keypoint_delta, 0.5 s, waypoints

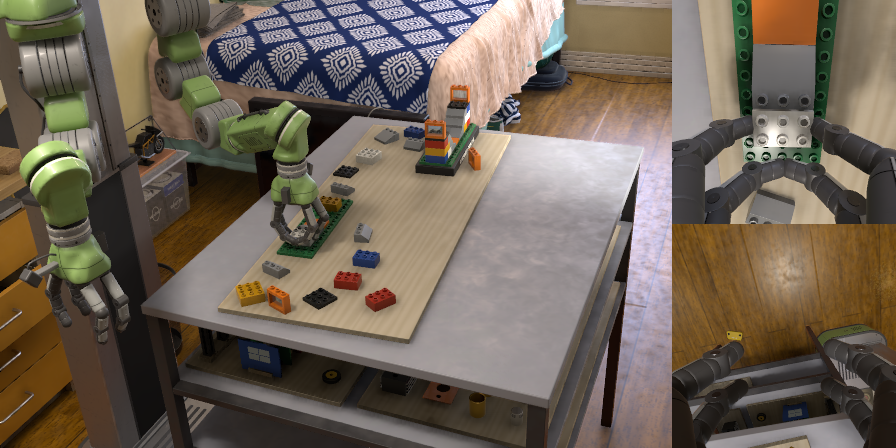R -428 743 1093, 0 100 0, -81 0 59, 66, tips 18 -41 146, 18 41 146, -18 41 146, -18 -41 146. L -140 883 1563, 0 100 0, 94 0 -35, 40, tips 18 27 145, 18 -30 146, -18 -5 139, -18 5 139. Base. Camera 923, -3 48 88, 100 7 0

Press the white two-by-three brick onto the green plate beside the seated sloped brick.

R500500500503500497496500503t500500500i500500500m500501500r500499500 L500515502483501505511500494t500463482i500553471m500525484r500475484 B500500500
